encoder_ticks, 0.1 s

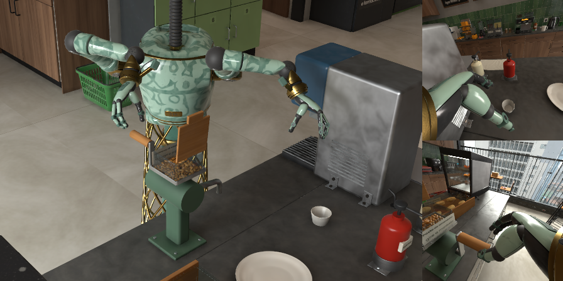R joints 132 32 73 107 76 77 -47, 480 -86 311, 41 40 -82, 71 -70 1, 46, tips 13 10 105, 18 69 105, 3 69 105. L joints 120 -17 -83 116 108 -59 -22, 406 415 259, 55 -17 -82, -23 -97 5, 80, tips 13 8 104, 18 -83 106, 3 -87 105. Torso joints 779. Camera 1957 134 1083, -87 0 -49, -2 100 3
3546,2409,2873,3262,2908,2926,1508,46,13,10,105,18,69,105,3,69,105,3418,1852,1102,3365,3277,1375,1799,80,13,8,104,18,-83,106,3,-87,105,779

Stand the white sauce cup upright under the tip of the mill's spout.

3546,2411,2874,3260,2911,2925,1505,46,13,10,104,18,69,105,3,69,105,3317,1854,1157,3319,3360,1493,1884,81,13,8,104,18,-87,105,3,-87,105,779
